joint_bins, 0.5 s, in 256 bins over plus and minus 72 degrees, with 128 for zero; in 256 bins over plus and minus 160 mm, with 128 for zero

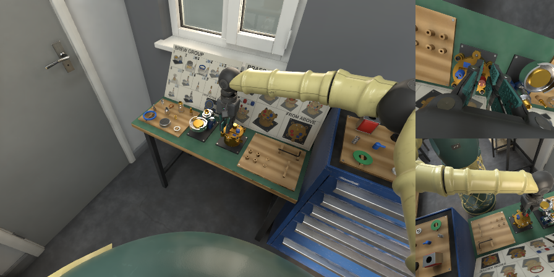R joints 97 0 72 80 100 73 -99, 718 257 857, 0 0 -100, 5 100 0, 17. Torso joints 625. Camera 119 36 1472, 60 31 -74, 46 -89 0

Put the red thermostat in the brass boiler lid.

128 129 128 128 128 128 128 22 128
